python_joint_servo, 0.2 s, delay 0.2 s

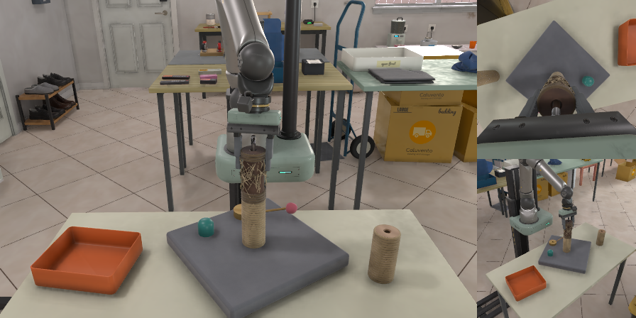R joints 45 12 52 115 -17 49 27, 492 0 249, 17 -4 -99, -20 -98 0, 55. Torso joints 430. Base. Camera 1335 -32 641, -91 0 -41, 1 100 -2
arm.servo_j([0.785, 0.215, 0.901, 1.999, -0.291, 0.862, 0.463])
arm.gripper.move(0.055)
torso.move(0.430)
base.move(0.000, 0.000, 0.000)

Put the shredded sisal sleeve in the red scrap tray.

arm.servo_j([0.796, 0.199, 0.906, 1.991, -0.270, 0.873, 0.443])
arm.gripper.move(0.045)
